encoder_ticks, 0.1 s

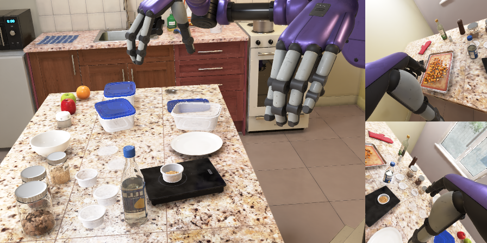R joints 76 71 -42 114 68 -99 48, 689 -595 394, 0 0 -100, 96 -27 0, 168, tips 26 -19 216, 41 182 218, 11 183 219, -17 70 116, -37 68 104. L joints 101 12 -75 90 62 -98 73, 787 -37 387, 0 0 -100, -100 0 0, 168, tips 26 19 216, 37 -182 218, 7 -183 219, -22 -184 213, -49 -181 180. Torso joints 546. Camera 1606 408 740, -64 -65 -41, -70 71 -4
2911,2857,1573,3345,2819,916,2590,168,26,-19,216,41,182,218,11,183,219,-17,70,116,-37,68,104,3194,2179,1190,3078,2755,936,2884,168,26,19,216,37,-182,218,7,-183,219,-22,-184,213,-49,-181,180,546

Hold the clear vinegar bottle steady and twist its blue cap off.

2911,2857,1573,3344,2819,916,2589,168,26,-18,216,41,182,218,10,183,219,-17,70,116,-36,68,105,3194,2179,1190,3077,2755,936,2884,168,26,19,216,37,-182,218,7,-183,219,-22,-184,213,-49,-181,180,546
